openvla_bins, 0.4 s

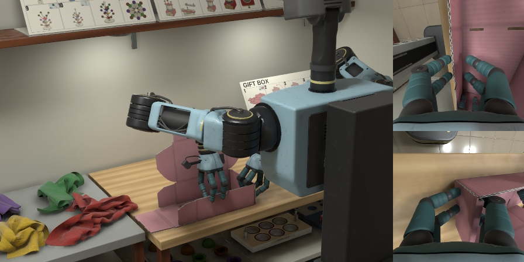R 176 202 1864, -29 95 13, -82 -18 -54, 2, tips 19 -2 125, 19 16 129, -19 15 129, -19 -3 126. L 55 198 1764, 14 98 11, -42 -4 90, 24, tips 19 20 131, 19 -20 131, -19 -20 131, -19 20 131. Base. Camera 827, -3 -95 -32

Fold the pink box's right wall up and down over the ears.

128 128 128 128 128 128 0 128 128 128 128 128 128 128 128 128 128 128 128 127 95 138 152 130 101 29 128 125 128 128 134 128 128 132 128 128 125 128 128 128 128
